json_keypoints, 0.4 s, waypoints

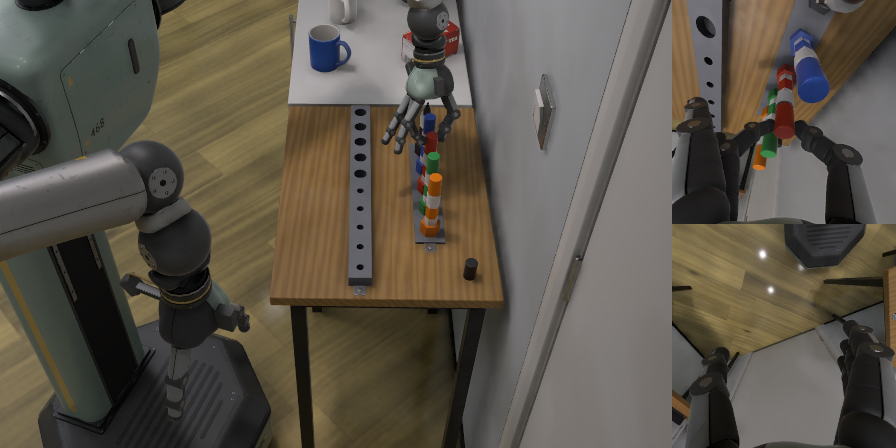R 418 -300 305, 0 0 -100, 0 100 0, 126, tips 0 -75 145, 23 74 147, 0 74 147, -23 74 147. L 536 414 152, 18 -26 -95, 80 60 -1, 18, tips 0 19 144, 23 -89 140, 0 -16 146, -23 -79 145. Base. Camera 781 -765 1156, -25 64 -73, 94 35 -1
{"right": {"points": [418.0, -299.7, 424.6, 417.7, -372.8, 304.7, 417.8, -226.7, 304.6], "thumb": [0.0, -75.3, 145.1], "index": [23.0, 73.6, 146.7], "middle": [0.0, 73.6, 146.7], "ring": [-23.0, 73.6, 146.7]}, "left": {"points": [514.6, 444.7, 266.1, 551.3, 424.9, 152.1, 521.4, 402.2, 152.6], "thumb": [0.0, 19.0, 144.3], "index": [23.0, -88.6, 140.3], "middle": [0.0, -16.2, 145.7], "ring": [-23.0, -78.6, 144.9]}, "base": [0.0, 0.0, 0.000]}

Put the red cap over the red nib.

{"right": {"points": [418.0, -300.0, 424.5, 417.8, -373.1, 304.5, 417.9, -227.0, 304.5]}, "left": {"points": [514.0, 444.7, 262.3, 544.9, 420.5, 148.3, 526.7, 406.8, 148.6], "thumb": [0.0, 8.7, 140.7], "index": [23.0, -89.0, 140.3], "middle": [0.0, -1.3, 140.0], "ring": [-23.0, -78.9, 144.9]}, "base": [0.0, -0.2, 0.000]}
